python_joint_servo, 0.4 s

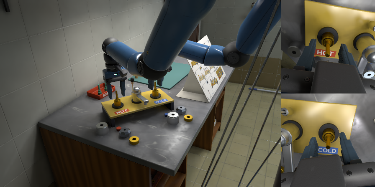R joints -20 18 82 -3 -93 20, 554 -55 120, 15 0 -99, 0 -100 0, 47. L joints -9 30 65 0 -95 -8, 605 135 119, 0 0 -100, -29 -96 0, 50. Torso joints 786. Base. Camera -223 632 601, 71 -54 -45, -63 -78 -5
right.servo_j([-0.348, 0.320, 1.440, -0.048, -1.617, 0.343])
right.gripper.move(0.047)
left.servo_j([-0.153, 0.520, 1.131, -0.002, -1.653, -0.144])
left.gripper.move(0.050)
torso.move(0.786)
base.move(0.000, 0.000, 0.000)

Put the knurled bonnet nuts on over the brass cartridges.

right.servo_j([-0.348, 0.318, 1.448, -0.048, -1.623, 0.343])
right.gripper.move(0.052)
left.servo_j([-0.153, 0.520, 1.132, -0.002, -1.654, -0.144])
left.gripper.move(0.053)
